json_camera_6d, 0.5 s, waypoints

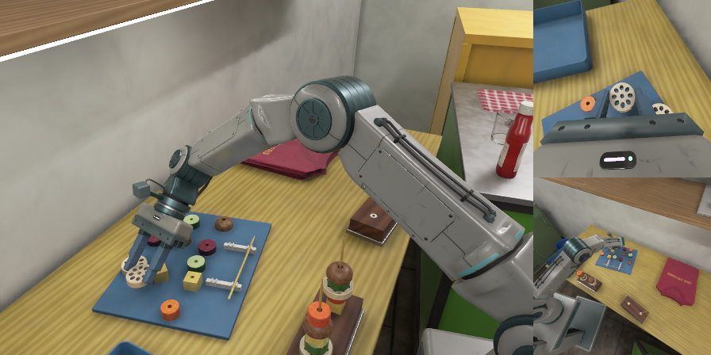R -244 180 813, -43 90 -11, -80 -31 52, 45. Base. Camera 657, 0 -85 -53
{"arm": {"position": [-0.244, 0.180, 0.813], "rotation": [-0.428, -0.311, -0.849, -0.798, -0.312, 0.516], "gripper": 0.045}, "base": [0.000, 0.000, 0.000]}

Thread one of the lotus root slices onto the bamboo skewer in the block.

{"arm": {"position": [-0.140, 0.120, 0.826], "rotation": [-0.561, -0.383, -0.734, -0.604, -0.416, 0.680], "gripper": 0.040}, "base": [0.000, 0.000, 0.000]}
